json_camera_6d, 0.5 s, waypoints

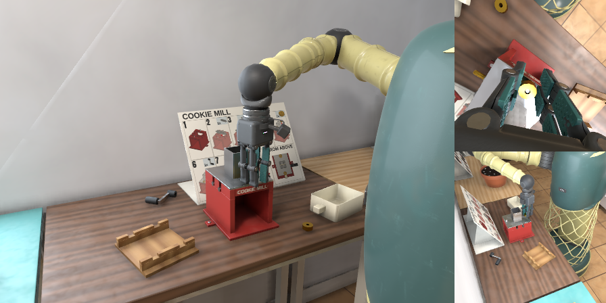R 69 61 841, 0 95 31, -70 22 -68, 27. Base. Camera 469, -1 -95 -30
{"arm": {"position": [0.069, 0.061, 0.841], "rotation": [0.719, 0.214, -0.662, -0.695, 0.223, -0.683], "gripper": 0.027}, "base": [0.000, 0.000, 0.000]}

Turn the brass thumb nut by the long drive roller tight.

{"arm": {"position": [0.055, 0.063, 0.837], "rotation": [-0.212, 0.299, -0.931, -0.977, -0.064, 0.202], "gripper": 0.021}, "base": [0.000, 0.000, 0.000]}
